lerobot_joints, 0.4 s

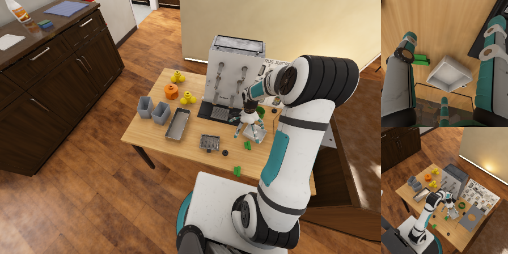R joints -7 36 108 -18 46 61, 541 -1 69, -11 -24 -96, 76 -64 7, 158, tips 0 -92 147, 108 -35 133, 53 72 147, -52 72 147, -107 -35 134. Torso joints 604. Base. Head 16 58. Camera 9 206 815, 51 15 -85, 28 -96 0
{"j1.pos": -6.5, "j2.pos": 35.8, "j3.pos": 107.7, "j4.pos": -18.3, "j5.pos": 45.9, "j6.pos": 61.2, "grip.pos": 100, "thumb_x.pos": 0.0, "thumb_y.pos": -91.6, "thumb_z.pos": 146.7, "index_x.pos": 108.4, "index_y.pos": -35.2, "index_z.pos": 133.3, "middle_x.pos": 52.6, "middle_y.pos": 72.3, "middle_z.pos": 146.6, "ring_x.pos": -52.4, "ring_y.pos": 72.0, "ring_z.pos": 146.7, "little_x.pos": -107.2, "little_y.pos": -35.0, "little_z.pos": 134.3, "t1.pos": 603.9, "forward.pos": 0.0, "left.pos": 0.0, "turn_left.pos": 0.0, "pan.pos": 16.0, "tilt.pos": 58.1}

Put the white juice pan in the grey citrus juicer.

{"j1.pos": -5.5, "j2.pos": 36.5, "j3.pos": 105.4, "j4.pos": -17.3, "j5.pos": 46.2, "j6.pos": 48.9, "grip.pos": 89, "thumb_x.pos": 0.0, "thumb_y.pos": -76.6, "thumb_z.pos": 147.0, "index_x.pos": 112.7, "index_y.pos": -36.6, "index_z.pos": 128.8, "middle_x.pos": 45.2, "middle_y.pos": 62.4, "middle_z.pos": 146.9, "ring_x.pos": -45.0, "ring_y.pos": 62.2, "ring_z.pos": 147.0, "little_x.pos": -113.2, "little_y.pos": -36.6, "little_z.pos": 129.2, "t1.pos": 603.9, "forward.pos": 0.2, "left.pos": 0.2, "turn_left.pos": 0.0, "pan.pos": 16.0, "tilt.pos": 58.1}
